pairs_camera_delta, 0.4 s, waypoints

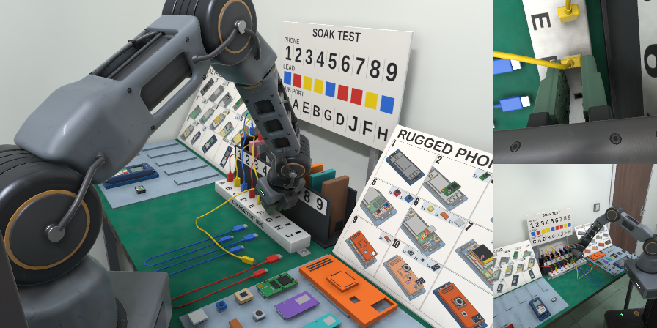R 61 96 922, -17 59 79, 84 -33 42, 15. Base. Camera 1307, 0 -92 -39

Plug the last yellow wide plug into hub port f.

position x=-2 y=+2 z=+0 rotation rx=-0.8 ry=-0.1 rz=+0.0 grip=+15 | base forward=+0 left=+0 turn_left=+0.0
